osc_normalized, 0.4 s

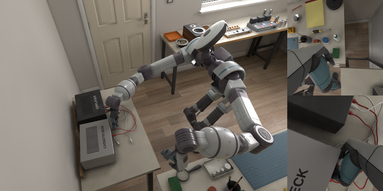R 917 80 34, 17 68 -71, -19 -69 -70, 0, tips 23 45 133, 27 69 135, 9 56 79. L 707 577 332, 34 -61 -71, 41 -59 70, 16, tips 24 -33 133, 25 -84 135, 8 -54 93. Base. Camera 944 1005 1277, -20 -68 -70, -95 32 -4

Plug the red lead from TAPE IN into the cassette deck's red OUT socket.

[0.051, -0.001, -0.003, 0.001, -0.009, -0.041, 1.00, 0.000, 0.000, 0.000, 0.000, -0.005, -0.006, 0.000, 0.000, 0.000, 0.000, 0.000, 0.000, 0.000, 0.000, 0.000, 0.73, 0.000, 0.000, 0.000, 0.000, 0.000, 0.000, 0.000, 0.000, 0.000, -0.002, 0.000, 0.000]
